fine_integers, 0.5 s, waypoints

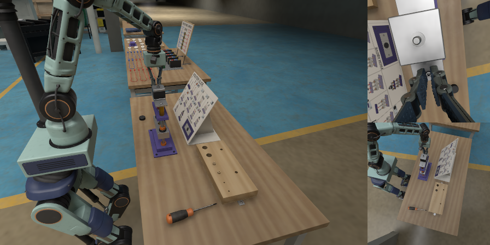R 404 241 288, 0 0 -100, -100 -8 0, 9. Base. Camera 278 -740 699, 22 82 -53, 96 -26 0
40436,24081,28827,-23071,21272,27,906,0,0,0

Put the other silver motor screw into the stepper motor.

40534,24118,28810,-22897,21448,8,1925,27,13,0
